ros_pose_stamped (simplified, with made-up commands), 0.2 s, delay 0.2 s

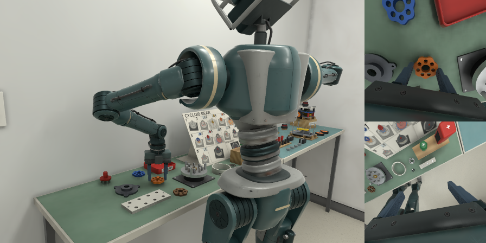R 337 -329 325, -1 0 -100, 1 -100 0, 110. L 393 185 30, 0 0 -100, -31 -95 0, 58. Base. Camera -599 629 503, 85 -48 -20, -49 -87 2
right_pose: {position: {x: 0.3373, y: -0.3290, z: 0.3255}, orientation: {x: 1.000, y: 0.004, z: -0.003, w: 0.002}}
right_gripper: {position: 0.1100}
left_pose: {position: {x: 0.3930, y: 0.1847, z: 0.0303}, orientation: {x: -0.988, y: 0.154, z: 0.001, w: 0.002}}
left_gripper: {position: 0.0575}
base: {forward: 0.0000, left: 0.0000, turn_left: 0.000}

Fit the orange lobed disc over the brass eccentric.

right_pose: {position: {x: 0.3371, y: -0.3291, z: 0.3255}, orientation: {x: 1.000, y: 0.004, z: -0.003, w: 0.002}}
left_pose: {position: {x: 0.3831, y: 0.1216, z: 0.0741}, orientation: {x: -0.998, y: 0.056, z: -0.001, w: 0.002}}
left_gripper: {position: 0.0476}
base: {forward: 0.0000, left: -0.0001, turn_left: 0.000}
